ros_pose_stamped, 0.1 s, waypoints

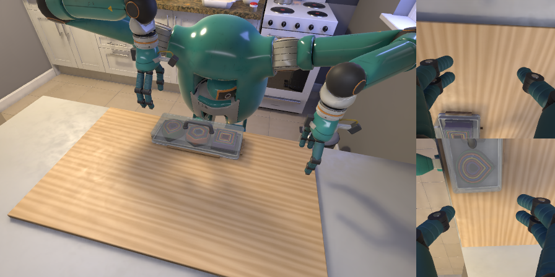R 362 -143 1043, 0 1 -100, 100 -1 0, 79, tips 0 -49 146, 12 47 147, -12 48 146. L 412 321 960, -1 0 -100, 100 -2 -1, 81, tips 0 50 146, 12 -49 147, -12 -48 147. Base. Camera 906 135 1424, -72 -14 -68, -23 97 4
right_pose: {position: {x: 0.3619, y: -0.1430, z: 1.0426}, orientation: {x: -0.710, y: -0.704, z: -0.002, w: 0.002}}
right_gripper: {position: 0.0794}
right_thumb: {thumb_x: 0.0000, thumb_y: -0.0488, thumb_z: 0.1455}
right_index: {index_x: 0.0115, index_y: 0.0475, index_z: 0.1467}
right_middle: {middle_x: -0.0115, middle_y: 0.0478, middle_z: 0.1465}
left_pose: {position: {x: 0.4121, y: 0.3213, z: 0.9596}, orientation: {x: -0.713, y: -0.701, z: 0.003, w: 0.003}}
left_gripper: {position: 0.0815}
left_thumb: {thumb_x: 0.0000, thumb_y: 0.0501, thumb_z: 0.1458}
left_index: {index_x: 0.0115, index_y: -0.0485, index_z: 0.1466}
left_middle: {middle_x: -0.0115, middle_y: -0.0485, middle_z: 0.1468}
base: {forward: 0.0000, left: 0.0000, turn_left: 0.000}

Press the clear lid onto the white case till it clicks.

finished: true
